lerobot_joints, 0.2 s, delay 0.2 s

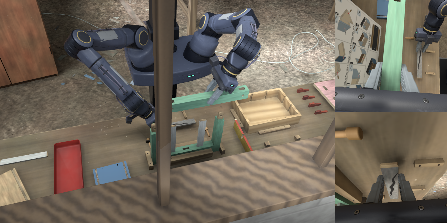R joints 46 53 44 106 -33 39 101, 444 -164 42, 1 56 -83, -100 -1 -2, 27. L joints -10 60 42 31 -27 91 -59, 617 -39 347, -1 -50 -87, -100 1 0, 32. Torso joints 511. Base. Camera 1387 -418 1143, -67 20 -72, 27 96 1
{"right_j1.pos": 46.5, "right_j2.pos": 52.8, "right_j3.pos": 43.8, "right_j4.pos": 105.9, "right_j5.pos": -33.3, "right_j6.pos": 38.8, "right_j7.pos": 101.2, "right_grip.pos": 24, "left_j1.pos": -10.2, "left_j2.pos": 59.8, "left_j3.pos": 42.2, "left_j4.pos": 31.2, "left_j5.pos": -27.2, "left_j6.pos": 90.9, "left_j7.pos": -59.3, "left_grip.pos": 29, "t1.pos": 510.6, "forward.pos": 0.0, "left.pos": 0.0, "turn_left.pos": 0.0}

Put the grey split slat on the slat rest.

{"right_j1.pos": 46.9, "right_j2.pos": 56.7, "right_j3.pos": 41.8, "right_j4.pos": 104.7, "right_j5.pos": -34.2, "right_j6.pos": 36.5, "right_j7.pos": 100.4, "right_grip.pos": 38, "left_j1.pos": -9.5, "left_j2.pos": 60.3, "left_j3.pos": 45.5, "left_j4.pos": 31.2, "left_j5.pos": -30.0, "left_j6.pos": 91.3, "left_j7.pos": -58.6, "left_grip.pos": 0, "t1.pos": 510.8, "forward.pos": 0.1, "left.pos": -0.1, "turn_left.pos": 0.0}
